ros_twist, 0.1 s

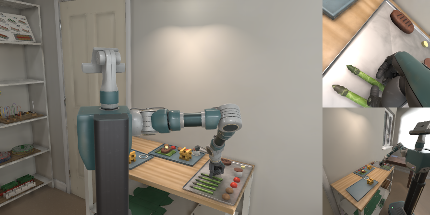R 218 -580 3, -11 14 -98, 70 -69 -18, 7, tips 17 31 106, 18 63 108, 6 43 74, -10 40 66, -21 39 60. Base. Camera -922 28 691, 95 -24 -22, -24 -97 3

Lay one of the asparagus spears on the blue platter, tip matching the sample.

twist: {linear: {x: 0.000, y: 0.000, z: 0.000}, angular: {x: 0.00, y: 0.00, z: 0.00}}
gripper: {position: 0.000}
thumb: {thumb_x: 0.000, thumb_y: 0.000, thumb_z: 0.000}
index: {index_x: 0.000, index_y: 0.000, index_z: 0.000}
middle: {middle_x: 0.000, middle_y: 0.000, middle_z: 0.000}
ring: {ring_x: 0.000, ring_y: 0.000, ring_z: 0.000}
little: {little_x: 0.000, little_y: 0.000, little_z: 0.000}
cmd_vel: {linear: {x: 0.000, y: 0.000}, angular: {z: 0.00}}
